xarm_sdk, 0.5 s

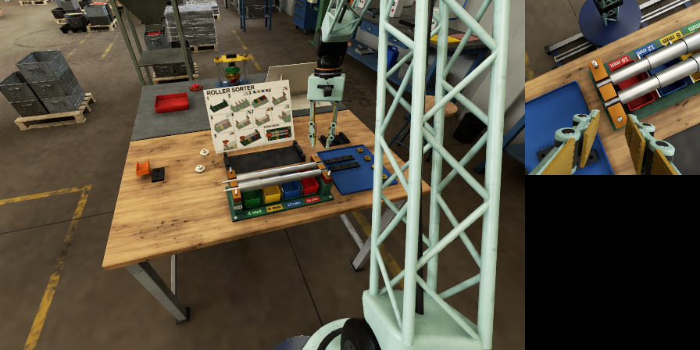R 713 -224 192, -24 2 -97, 53 84 -11, 42. Base. Head -15 45. Camera 59 189 738, 68 -18 -71, -26 -97 0
arm.set_servo_cartesian([712.7, -224.3, 192.0, -173.5, -12.3, 146.6])
arm.set_gripper_position(202)
base.move(0.0, 0.0, 0.0)
head.move(-14.9, 45.0)

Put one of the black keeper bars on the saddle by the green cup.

arm.set_servo_cartesian([715.4, -285.5, 169.0, -175.3, -2.1, 112.8])
head.move(-15.0, 45.0)
